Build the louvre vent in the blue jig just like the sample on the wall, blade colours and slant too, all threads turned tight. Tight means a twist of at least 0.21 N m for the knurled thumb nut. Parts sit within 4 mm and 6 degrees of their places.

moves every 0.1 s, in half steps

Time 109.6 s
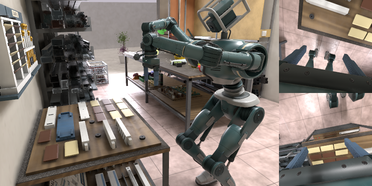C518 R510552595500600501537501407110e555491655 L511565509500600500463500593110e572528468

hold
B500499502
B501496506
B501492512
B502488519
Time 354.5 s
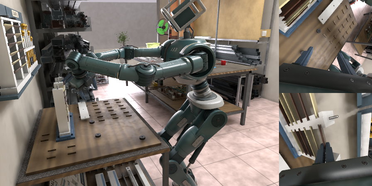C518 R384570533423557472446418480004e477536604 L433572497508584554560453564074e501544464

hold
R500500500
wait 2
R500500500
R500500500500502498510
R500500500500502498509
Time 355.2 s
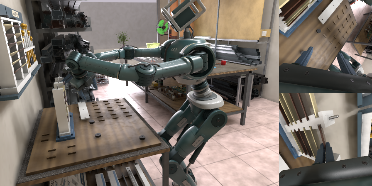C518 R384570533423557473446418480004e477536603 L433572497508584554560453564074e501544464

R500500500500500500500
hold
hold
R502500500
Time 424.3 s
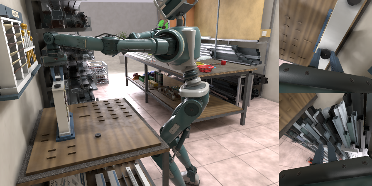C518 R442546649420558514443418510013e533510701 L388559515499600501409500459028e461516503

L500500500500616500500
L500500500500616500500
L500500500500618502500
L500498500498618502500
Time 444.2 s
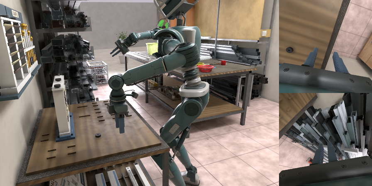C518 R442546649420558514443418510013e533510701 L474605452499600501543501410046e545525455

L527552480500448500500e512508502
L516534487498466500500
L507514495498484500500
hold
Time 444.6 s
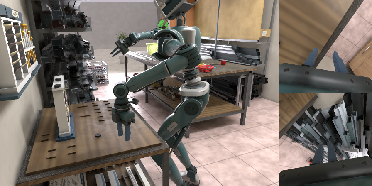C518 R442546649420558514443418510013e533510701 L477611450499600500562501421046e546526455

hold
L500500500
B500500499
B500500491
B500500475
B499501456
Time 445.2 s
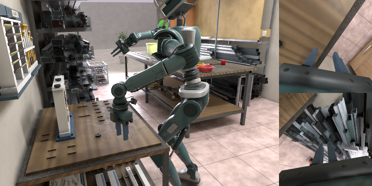C518 R444546652420558517444418512013e536510701 L474611452499600500559501419046e543526456

B499501442
B499501434
B500500433
B500500438
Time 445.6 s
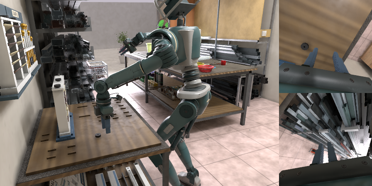C518 R459546673424558531447418522013e559510705 L452611471499600501544501410046e521526462

B500500449
B499500465
B499500484
hold
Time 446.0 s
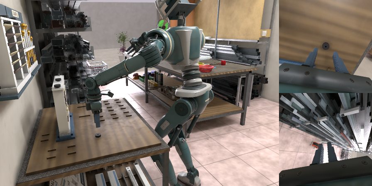C518 R471546684428558539449418528013e573510705 L441611484499600500534501406046e508526467

hold
hold
hold
L492496499498502500500
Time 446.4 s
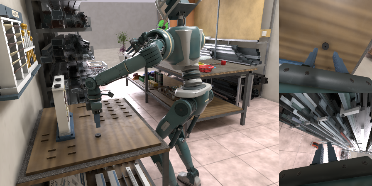C518 R470546684428558538449418527013e572510705 L441611483499600501534501406046e509526467

L486492500498504500500
L488494500
hold
L498500500
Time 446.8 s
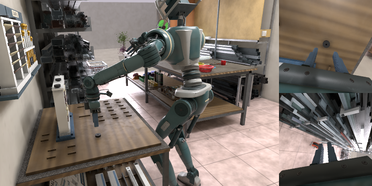C518 R470546684428558539449418527013e572510705 L439610483499600500532500405046e507525467

hold
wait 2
L504518499500490500500
L506540497500478500500
L506562497500472500500e486518504
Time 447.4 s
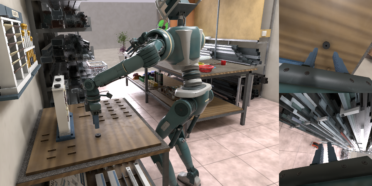C518 R470546684428558538449418527013e572510705 L440614483499600500539500408046e506526468

L506570497500472500500
L504560499500482502500
L502542500
L500522500
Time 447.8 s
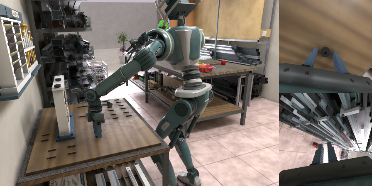C518 R470546684428558538449418527013e572510705 L441626483499600500551500414046e502529469

hold
L502500500
L502498500500500500478
hold
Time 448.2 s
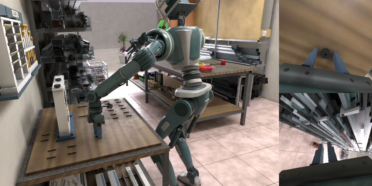C518 R470546684428558539449418527013e572510705 L441627483499600500551500414046e502529469

hold
hold
hold
hold
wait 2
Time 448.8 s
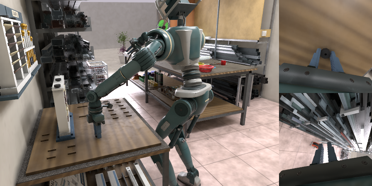C518 R470546684428558539449418527013e572510705 L441627483499600500551500414029e502529469

L500482500
L498458502500498500500
L493426509500488500500e523490495
L486404516500476500500e521490495
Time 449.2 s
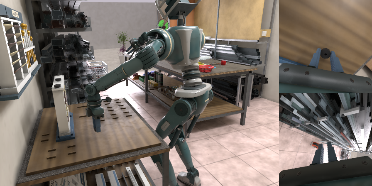C518 R470546684428558539449418528013e572510705 L440616484499600500555500417029e505527468

L474392528500464500500e510486497
L463390540502458498500e484490502
L451392552502454500500e463490508
L446398561502454500500e451494511
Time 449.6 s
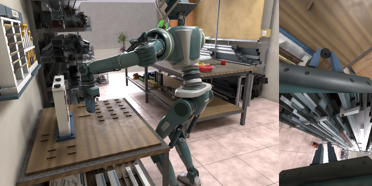C518 R470546684428558539449418527013e572510705 L432593492499600500578501437029e504525468

L441404565500454500500
L435406568500454500500
L434412570500454500500
L434416572500454500500
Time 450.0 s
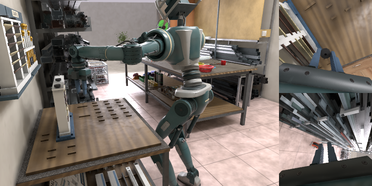C518 R470546684428558539449418527013e572510705 L419574506499600500594501465029e489523473

L432422575500456500500
L429426577500456500500
L427430578500456502500
L425432580500454502500
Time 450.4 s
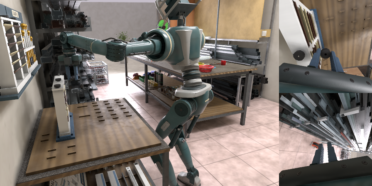C518 R470546684428558539449418527013e572510705 L404558522499600500600501497029e470521484

L423438582500454502500
L420446585500454502500e422472599
L416456587500454502500e427466610
L416466587500452502500e433464623
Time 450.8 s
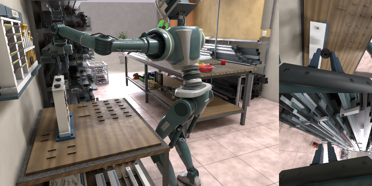C518 R470546684428558539449418527013e572510705 L387547539500600500595500530029e454515505

L420494585500452502500
L425520578498452502500
L445538555498462502500
L468542529500472502500
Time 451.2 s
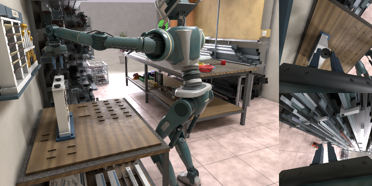C518 R470546684428558539449418528013e572510705 L374551554500600499582500557029e444512530

L485530508500486502500
hold
hold
hold
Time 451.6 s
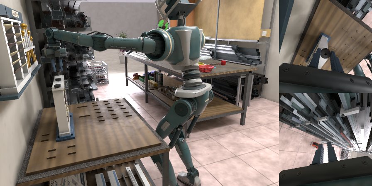C518 R470546684428558539449418527013e572510705 L373554554499600500580501560029e444513533

L506500487500486500500
L511500476502474500500
L514500470502468502500
L512500472502470500500
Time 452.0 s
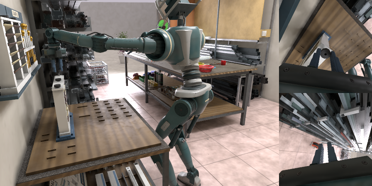C518 R470546684428558538449418527013e572510705 L375554549499600500568501574029e445514527

L508500483500480500500
L503502495
L500504500
L500508500
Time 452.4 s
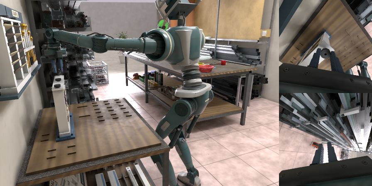C518 R470546684428558539449418528013e572510705 L376554548499600500563500577029e446515524

L500510500
L500512500
L500512500
L500510500
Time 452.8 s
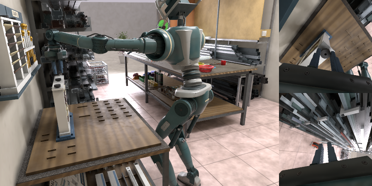C518 R470546684428558539449418528013e572510705 L376556548499600500563500577029e446516523

hold
L500502500
hold
hold
L500508500
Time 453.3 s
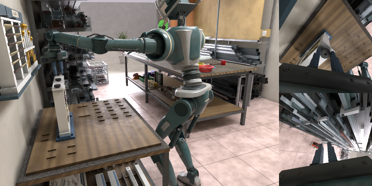C518 R470546684428558539449418527013e572510705 L376557548499600500563500577029e446516523

L500512500500506500500
L500510500500536500500
L500504500500570500500
L500502500500598500500
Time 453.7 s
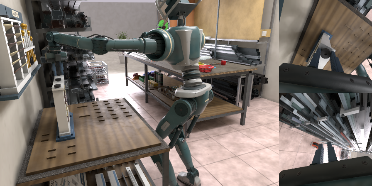C518 R470546684428558539449418527013e572510705 L376558548499600501585500553029e446517522

L500502500498610500500
L500502500498616500500
L500502500498618500500
L500502500498618500500
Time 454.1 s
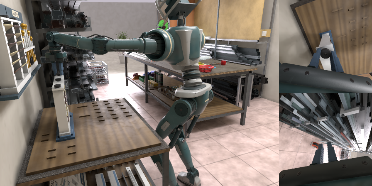C518 R470546684428558539449418527013e572510705 L376558548499600501596501473029e446517522

L500502500498618498500
L500502500500616498500
L500502500500616498500
L500502500500618500500
